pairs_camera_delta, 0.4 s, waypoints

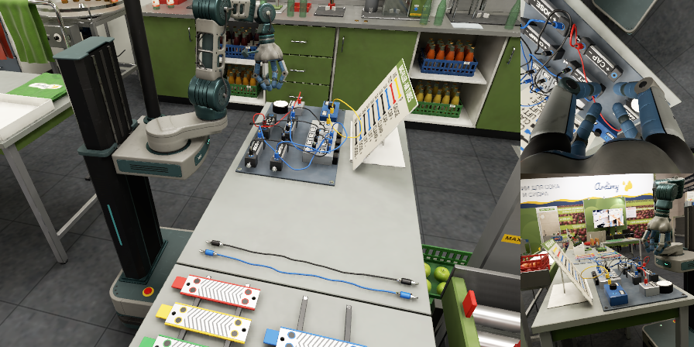R 45 -350 1440, 12 92 38, 34 -40 85, 35, tips 0 -27 158, 27 0 158, 0 27 158, -27 0 158. Base. Camera 1584, -1 -81 -59

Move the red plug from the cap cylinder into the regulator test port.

position x=+2 y=+32 z=-26 rotation rx=-4.3 ry=+19.7 rz=+13.0 grip=+1 thumb thumb_x=+0 thumb_y=+0 thumb_z=+0 index index_x=+0 index_y=+0 index_z=+0 middle middle_x=+0 middle_y=+0 middle_z=+0 ring ring_x=+0 ring_y=+0 ring_z=+0 | base forward=+0 left=+0 turn_left=+0.0
